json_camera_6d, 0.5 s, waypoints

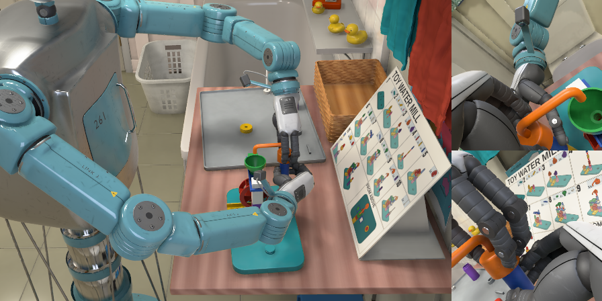R 139 46 1256, -27 -32 91, 96 -20 21, 14, tips 17 33 124, 24 61 125, 5 63 125. L 137 6 1229, 4 80 59, -18 -58 80, 27, tips 15 -25 124, 22 -67 125, 4 -67 125. Base. Camera 930, -4 -81 -59
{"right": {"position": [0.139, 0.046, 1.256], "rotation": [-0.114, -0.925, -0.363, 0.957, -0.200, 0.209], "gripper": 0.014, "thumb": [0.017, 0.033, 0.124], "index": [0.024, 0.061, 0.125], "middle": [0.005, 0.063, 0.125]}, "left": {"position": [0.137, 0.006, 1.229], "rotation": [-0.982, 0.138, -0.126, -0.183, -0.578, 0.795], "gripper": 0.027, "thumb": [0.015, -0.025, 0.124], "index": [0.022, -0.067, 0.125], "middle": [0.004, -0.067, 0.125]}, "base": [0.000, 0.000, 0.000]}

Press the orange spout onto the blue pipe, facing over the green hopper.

{"right": {"position": [0.139, 0.048, 1.255], "rotation": [-0.111, -0.925, -0.363, 0.958, -0.197, 0.208], "gripper": 0.000, "thumb": [0.023, 0.067, 0.108], "index": [0.019, 0.037, 0.114], "middle": [0.005, 0.050, 0.120]}, "left": {"position": [0.137, 0.020, 1.244], "rotation": [-0.982, 0.135, -0.128, -0.184, -0.593, 0.784], "gripper": 0.012, "thumb": [0.019, -0.063, 0.109], "index": [0.020, -0.043, 0.116], "middle": [0.005, -0.053, 0.120]}, "base": [0.000, 0.000, 0.000]}
